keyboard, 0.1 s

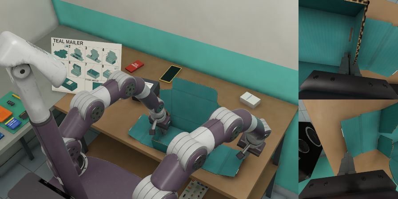R 269 1234 926, -11 96 24, -82 -23 52, 0. L -72 1294 1138, 10 98 16, -84 0 54, 7. Base. Camera 1311, -8 69 72, 99 11 0

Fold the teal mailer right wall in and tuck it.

R> d2 f18 s1 j2 L> x7
